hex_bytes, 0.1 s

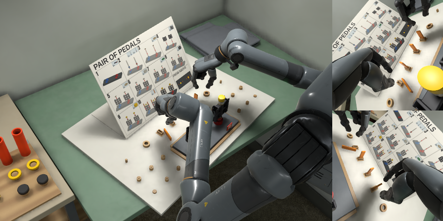R 142 929 1074, -1 100 -1, -99 -1 13, 14, tips 17 25 124, 25 67 125, 6 44 75, -13 40 67. L 7 933 902, -15 98 11, 30 16 -94, 6, tips 16 -30 124, 25 -62 125, 6 -44 75, -13 -41 66. Base. Camera 1045, 0 71 71, 100 0 0

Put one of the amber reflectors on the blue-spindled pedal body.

800800800800800800DB480080080080080080080080080080080080080A82081C8347F68E1EEE800800800800800800800800800800800800800800800
